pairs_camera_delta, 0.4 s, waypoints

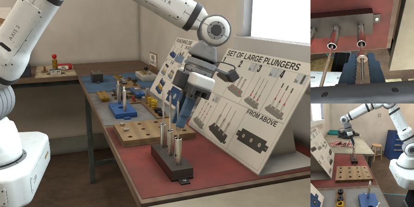R 56 41 827, -35 93 14, 29 25 -92, 19. Camera 392, -2 -97 -26

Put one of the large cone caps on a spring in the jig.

position x=+0 y=+25 z=+7 rotation rx=+0.0 ry=+0.1 rz=-0.2 grip=-19
